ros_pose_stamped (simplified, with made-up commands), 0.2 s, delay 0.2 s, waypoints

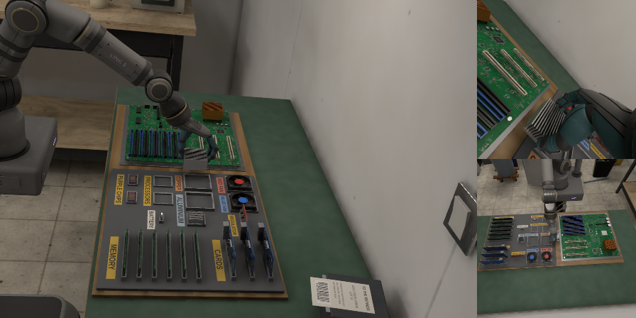R 548 -64 70, 0 0 -100, 100 1 0, 52, tips 13 6 105, 20 71 105, 6 71 105. Base. Camera 410 -1322 798, 17 85 -49, 98 -12 13
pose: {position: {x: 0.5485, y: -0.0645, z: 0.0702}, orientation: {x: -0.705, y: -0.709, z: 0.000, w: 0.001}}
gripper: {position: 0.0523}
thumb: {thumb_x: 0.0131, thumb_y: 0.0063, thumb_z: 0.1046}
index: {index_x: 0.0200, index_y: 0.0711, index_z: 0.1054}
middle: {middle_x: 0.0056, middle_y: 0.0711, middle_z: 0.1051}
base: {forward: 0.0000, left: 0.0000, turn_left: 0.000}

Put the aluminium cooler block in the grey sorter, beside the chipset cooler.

pose: {position: {x: 0.5534, y: -0.1387, z: 0.0689}, orientation: {x: -0.705, y: -0.709, z: 0.000, w: 0.000}}
gripper: {position: 0.0374}
thumb: {thumb_x: 0.0148, thumb_y: 0.0320, thumb_z: 0.1005}
index: {index_x: 0.0191, index_y: 0.0577, index_z: 0.1035}
middle: {middle_x: 0.0052, middle_y: 0.0578, middle_z: 0.1022}
base: {forward: 0.0000, left: 0.0002, turn_left: 0.000}
